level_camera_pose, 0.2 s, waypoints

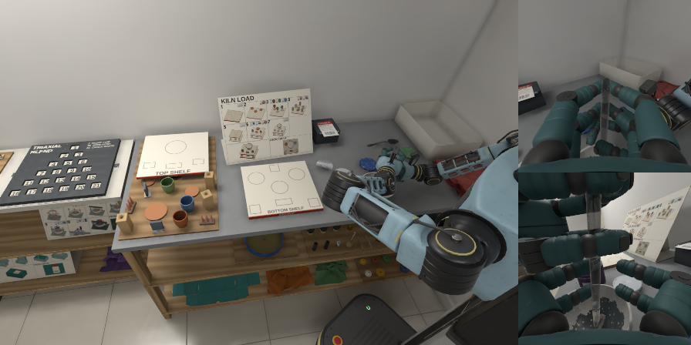R 499 797 819, -99 -11 8, 6 16 98, 26, tips 19 -21 109, 19 21 109, -19 21 109, -19 -21 109. L 539 733 832, 49 7 87, 87 -1 -49, 0, tips 18 6 131, 19 -3 131, -19 -6 130, -19 5 130. Base. Camera 918, 1 72 70, 100 -2 0
R625699455401489508506516598026t500500500i500500500m500500500r500500500 L635683458549507587587499451000t500500500i500500500m500500500r500500500 B500500500

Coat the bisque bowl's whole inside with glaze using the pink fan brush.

R626700456403492522520518596026 Lt500490495i500516491m500516492r500485492
